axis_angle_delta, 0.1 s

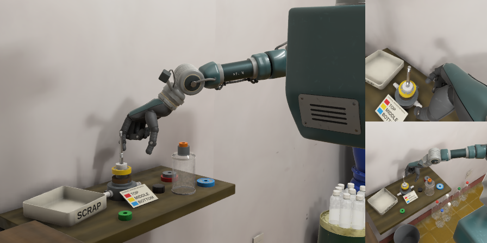R 597 41 117, -14 37 -92, 93 37 1, 38, tips 15 10 124, 15 83 125, 6 44 74, -10 40 66, -22 39 60. Base. Camera -334 798 412, 70 -69 -19, -70 -71 0

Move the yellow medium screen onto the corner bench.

position: -0.4 4.0 -0.1; rotation: 0.02 -0.09 1.00 0.9; gripper: 3.8; thumb: 0.0 0.0 0.0; index: 0.0 -0.1 0.0; middle: 0.0 0.0 0.0; ring: 0.0 0.0 0.0; little: 0.1 0.0 -0.1
base: 0.0 0.0 0.0
